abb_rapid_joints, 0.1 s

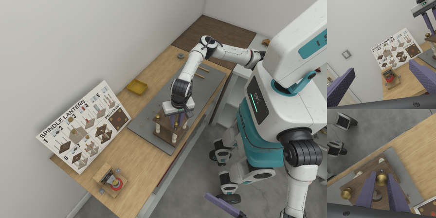R joints 106 4 -94 72 -74 93 -38, 481 28 226, 0 0 -100, 96 27 0, 26. L joints -10 34 58 116 108 -76 114, 418 418 315, 83 -55 -7, -53 -75 -40, 128. Torso joints 397. Base. Camera 553 500 1012, -1 -58 -82, -100 0 2
T_ROB_R: MoveAbsJ [106.0,3.7,-93.8,71.6,-74.1,92.5,-37.9], vmax, fine, tool0;
T_ROB_R: g_MoveTo 25.6;
T_ROB_L: MoveAbsJ [-10.2,34.4,57.7,115.9,107.9,-75.5,113.7], vmax, fine, tool0;
T_ROB_L: g_MoveTo 128.0;
Set_torso [396.9];
Set_base [0.0,0.0,0.0];

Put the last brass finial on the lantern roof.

T_ROB_R: MoveAbsJ [105.4,3.0,-94.1,71.7,-74.5,91.8,-37.2], vmax, fine, tool0;
T_ROB_R: g_MoveTo 13.5;
Set_base [-0.1,0.0,0.0];
